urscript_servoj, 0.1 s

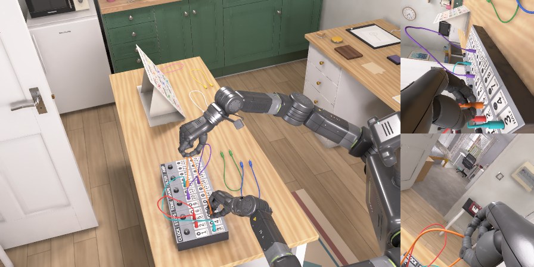R joints 125 15 -84 47 99 -59 1, 715 -47 371, 28 18 -94, 78 52 34, 0, tips 18 40 107, 19 52 109, 6 45 63, -10 43 56, -22 42 51. L joints 101 23 -90 91 48 -44 6, 650 -33 113, 64 7 -77, -32 93 -18, 2, tips 15 -37 124, 25 -56 125, 7 -52 125, -10 -43 56, -22 -42 50. Torso joints 175. Base. Camera 535 861 1213, 11 -77 -63, -99 -9 -6
servoj([2.1867, 0.2668, -1.4652, 0.8181, 1.7212, -1.0288, 0.0237]) # right
rq_move(255) # right
set_thumb([0.018, 0.040, 0.107]) # right
set_index([0.019, 0.052, 0.109]) # right
set_middle([0.006, 0.045, 0.063]) # right
set_ring([-0.010, 0.043, 0.056]) # right
set_little([-0.022, 0.042, 0.051]) # right
servoj([1.7551, 0.3934, -1.5668, 1.5907, 0.8324, -0.7655, 0.1063]) # left
rq_move(249) # left
set_thumb([0.015, -0.037, 0.124]) # left
set_index([0.025, -0.056, 0.125]) # left
set_middle([0.007, -0.052, 0.125]) # left
set_ring([-0.010, -0.043, 0.056]) # left
set_little([-0.022, -0.042, 0.050]) # left
set_torso([0.175])
set_base([0.000, 0.000, 0.0000])

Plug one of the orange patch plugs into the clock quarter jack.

servoj([2.1826, 0.2740, -1.4667, 0.8323, 1.7164, -1.0228, 0.0321]) # right
set_thumb([0.021, 0.062, 0.091]) # right
set_index([0.024, 0.033, 0.092]) # right
set_middle([0.006, 0.044, 0.063]) # right
set_ring([-0.011, 0.043, 0.056]) # right
servoj([1.7502, 0.3933, -1.5676, 1.5912, 0.8235, -0.7645, 0.1098]) # left
rq_move(255) # left
set_thumb([0.016, -0.050, 0.120]) # left
set_index([0.023, -0.049, 0.122]) # left
set_middle([0.006, -0.046, 0.122]) # left
